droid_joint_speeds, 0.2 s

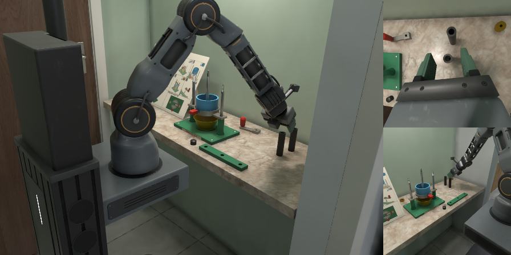R joints 25 28 113 -89 -24 -117, 569 -153 126, 69 12 -71, 17 -98 0, 54. Torso joints 460. Base. Camera -402 -776 591, 60 69 -40, 76 -65 2

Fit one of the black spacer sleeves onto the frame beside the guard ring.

[-0.01, 0.05, 0.01, 0.15, 0.02, -0.14, 0.43, -0.001, 0.000, 0.000, 0.00]
